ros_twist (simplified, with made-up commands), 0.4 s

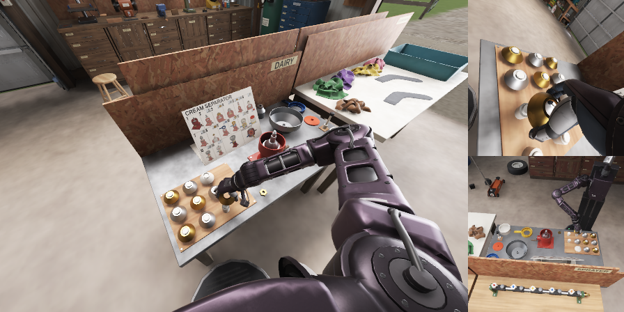R 394 -86 89, -5 -7 -100, 55 83 -9, 57, tips 12 5 105, 20 77 105, 5 72 104, -8 35 48, -18 34 43. Base. Head -18 50. Camera 124 -26 681, 61 -20 -77, -31 -95 0

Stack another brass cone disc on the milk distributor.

twist: {linear: {x: 0.098, y: -0.150, z: 0.151}, angular: {x: -0.01, y: 0.00, z: -0.28}}
gripper: {position: 0.042}
thumb: {thumb_x: 0.000, thumb_y: 0.000, thumb_z: 0.000}
index: {index_x: 0.000, index_y: 0.000, index_z: 0.000}
middle: {middle_x: 0.000, middle_y: 0.000, middle_z: 0.000}
ring: {ring_x: 0.000, ring_y: 0.000, ring_z: 0.000}
little: {little_x: 0.000, little_y: 0.000, little_z: 0.000}
cmd_vel: {linear: {x: 0.000, y: 0.000}, angular: {z: 0.000}}
head: {pan: 0.00, tilt: 0.00}
